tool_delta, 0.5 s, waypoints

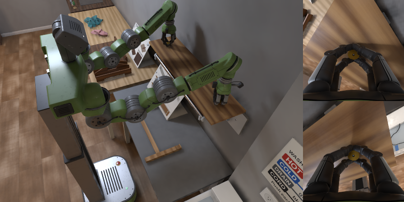R 356 815 749, 3 100 1, -6 2 -100, 0, tips 19 -6 145, 18 6 146, -18 7 145, -18 -5 145. L 121 815 1300, 3 100 2, 91 -2 -41, 0, tips 20 3 145, 18 -6 146, -18 -3 145, -18 5 146. Base. Camera 2144, 0 74 68, 100 0 0

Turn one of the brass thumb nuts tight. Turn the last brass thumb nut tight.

R500500497500500492501t500499500i500501500m500501500r500499500 L500501498499500493511t499513502i500490501m500488502r500510501 B500500500
